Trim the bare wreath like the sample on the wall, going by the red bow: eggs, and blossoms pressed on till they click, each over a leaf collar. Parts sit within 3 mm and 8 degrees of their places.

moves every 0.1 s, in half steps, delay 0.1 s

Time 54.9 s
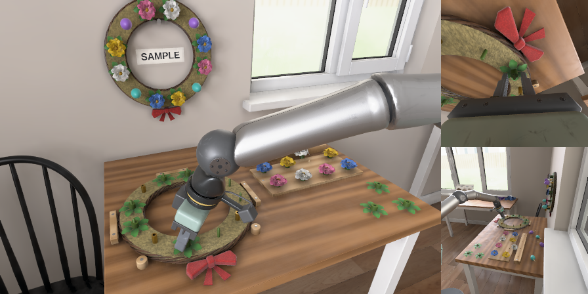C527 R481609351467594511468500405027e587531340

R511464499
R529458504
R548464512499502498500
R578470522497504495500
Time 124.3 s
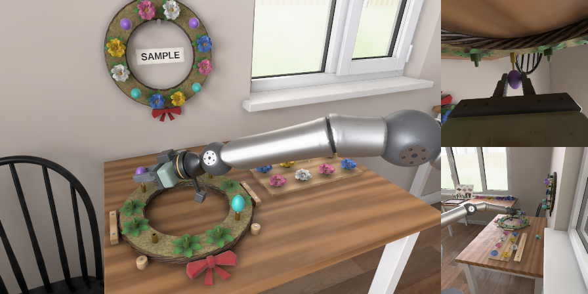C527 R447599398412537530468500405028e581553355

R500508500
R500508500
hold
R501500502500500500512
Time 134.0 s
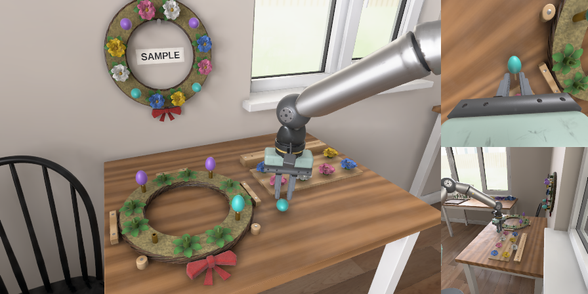C527 R541609390499600500401499515020e605506342

R491456469489504501500
R493486472
R498514487496500500500
R499518494
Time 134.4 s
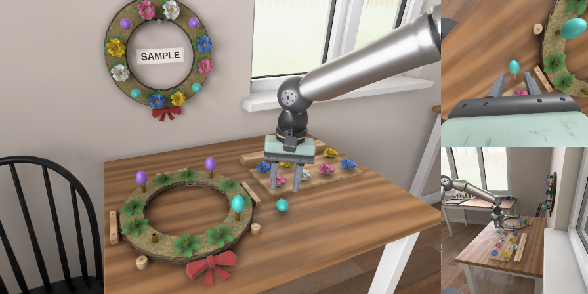C527 R539602385499600495401500517042e607503341

R500508500
hold
hold
hold
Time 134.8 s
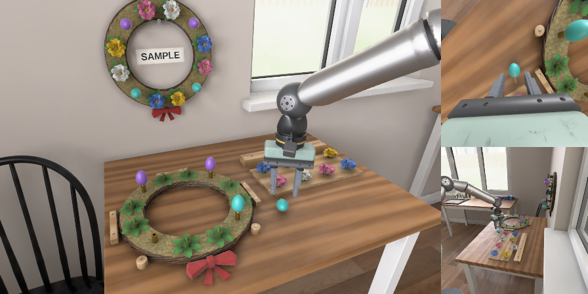C527 R539604384499600493401500517042e606504342

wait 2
R499514498e492508493
R499530498
R499538498
R500536500
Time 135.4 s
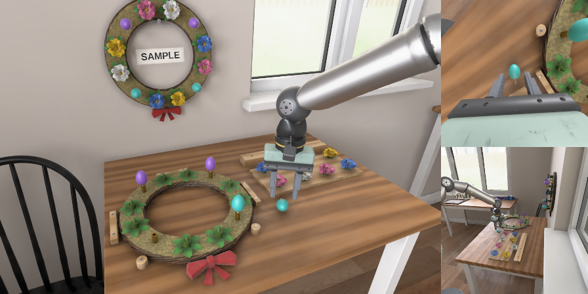C527 R539609384499600493401500517042e604507341

R502534499
R500528500
R500514500
hold
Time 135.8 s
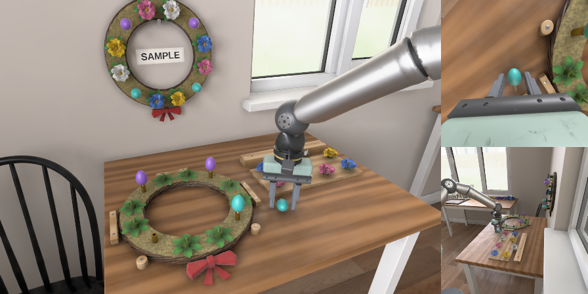C527 R539615384499600493401500517042e602509342

hold
R500500500500500500460
R500500500500500500460
R500500500500500500471
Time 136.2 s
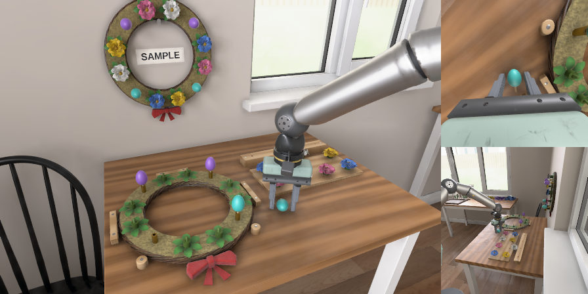C527 R539615384499600493401500517029e602509342

hold
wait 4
R500488500
R497472499
R496458497
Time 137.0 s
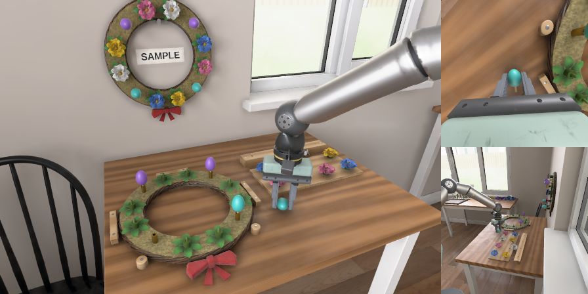C527 R539613384499600493401500517028e602508342

R491448495498502501500
R471432487493506508500
R448422476485512514500
R428426466475518521500
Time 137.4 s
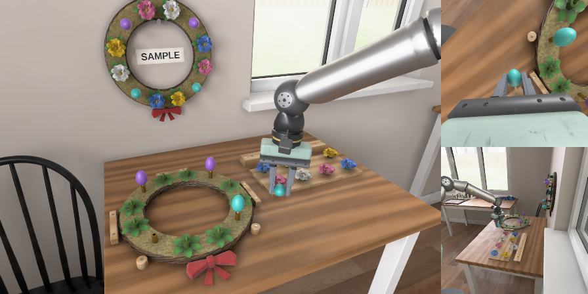C527 R533598381493599488403495522028e606504342

R412438461468522529500
R406452459462526532500
R406462457459526531500
R406472459459524529500
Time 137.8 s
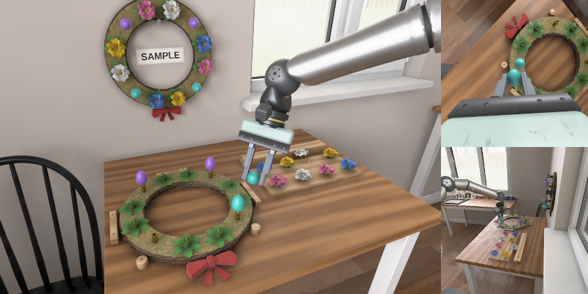C527 R516588373471591469409484539028e606504347

R406478459457524530500
R406484459454522529500
R407488461453520527500e470542530
R407494461452520525500
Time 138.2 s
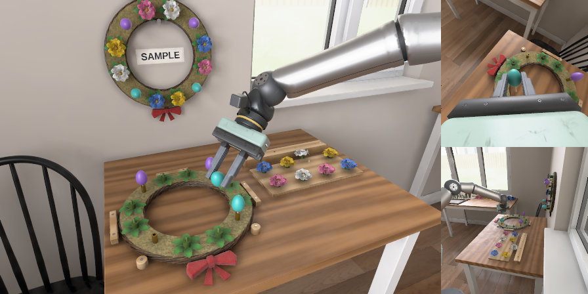C527 R493582363445565448423483561028e601513356

R406500459450518525500
R406508462450514525500
R406518463453512523500
R422534467463510516500
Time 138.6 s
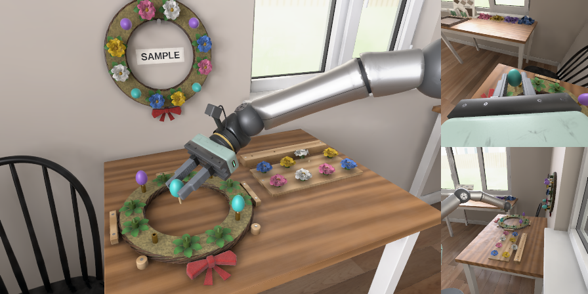C527 R474583355431537437431494572028e594524361

R442546477476506510500
R467548487487504506500
R487542495
R497522499
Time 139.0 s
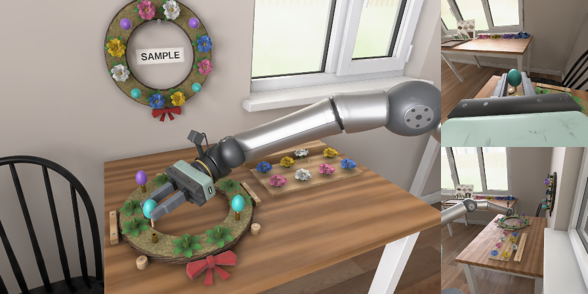C527 R464592351427522436434501575028e586544365

hold
R500502500
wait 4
R500504500
R503508501
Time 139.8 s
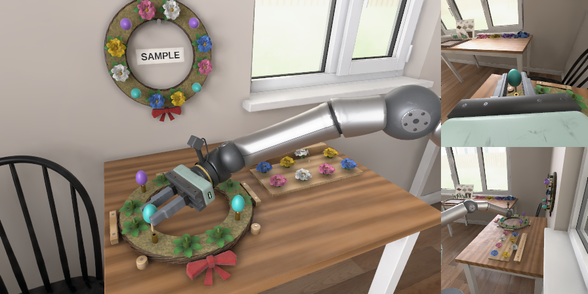C527 R463594351427522436434501575028e586545365

R503510501
R501510502
R501512502
R500510500
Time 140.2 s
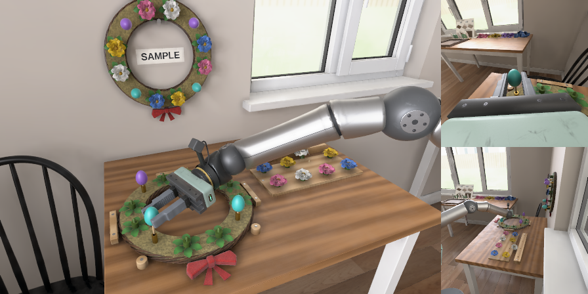C527 R464596351427522436434501575028e586546365

R500510500
R500512500
R500512500
R500512500
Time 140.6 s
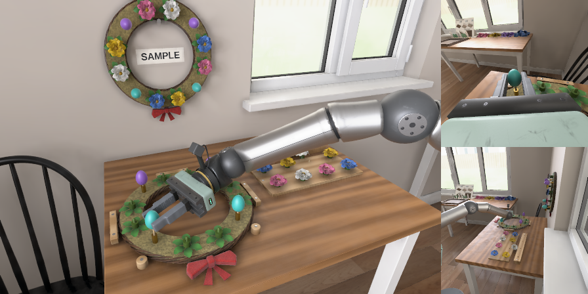C527 R464598351427522436434501575028e585547366

R500512500
R500510500
R500508500
hold
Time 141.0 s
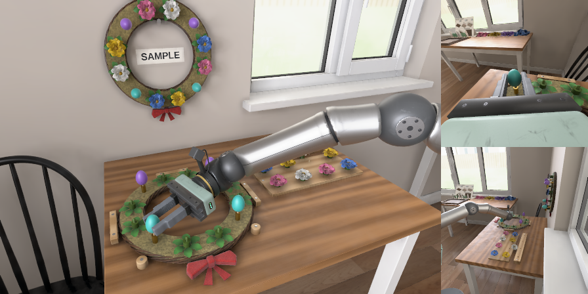C527 R464600351427522436434501575028e585549366

R500502500500500500512
hold
hold
hold
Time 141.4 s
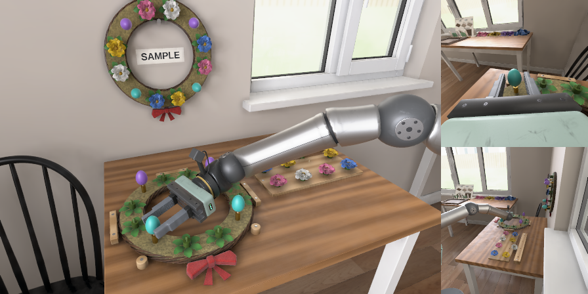C527 R464601351427522436434501575040e585549366

hold
hold
R512482510
R524464522500500500520e512458505
